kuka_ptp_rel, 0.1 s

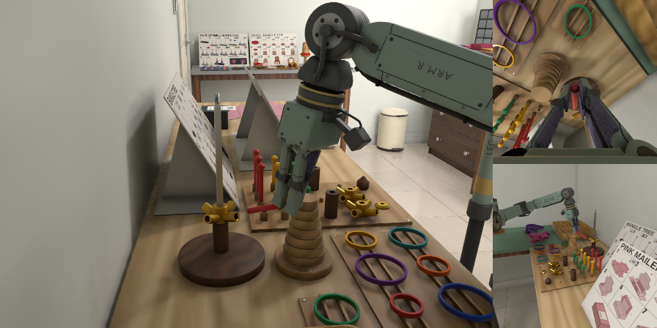R joints -35 89 72 105 89 96 -168, 716 -176 145, 13 -17 -98, 98 14 10, 14. Torso joints 614. Base. Camera 1105 224 399, -57 -75 -34, -80 60 0

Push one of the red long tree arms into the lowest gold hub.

PTP_REL {A1 -1.15, A2 0.32, A3 0.76, A4 -0.50, A5 -1.48, A6 -2.01, A7 -1.18}
GRIP(0.2)
